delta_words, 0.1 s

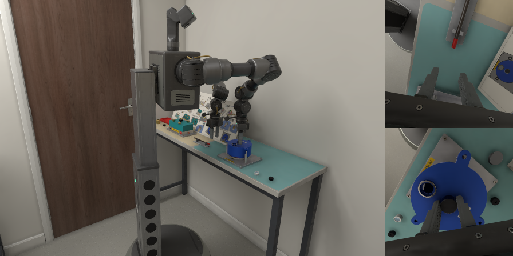R 287 526 1401, 0 100 0, 5 0 100, 29. L 149 549 1546, 0 100 0, 74 0 67, 39. Base. Camera 639, 0 30 95, 100 -1 0

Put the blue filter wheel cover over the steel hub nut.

R down 4 close 10 L right 0 B500500500
